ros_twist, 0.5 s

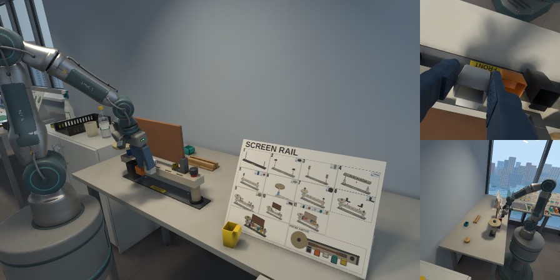R 355 -42 145, 17 5 -98, -24 97 1, 43. Base. Camera 5 -1028 588, 54 77 -34, 80 -59 -7

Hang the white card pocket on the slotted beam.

twist: {linear: {x: 0.001, y: -0.001, z: -0.011}, angular: {x: 0.00, y: 0.00, z: 0.00}}
gripper: {position: 0.039}
cmd_vel: {linear: {x: 0.000, y: 0.000}, angular: {z: 0.000}}
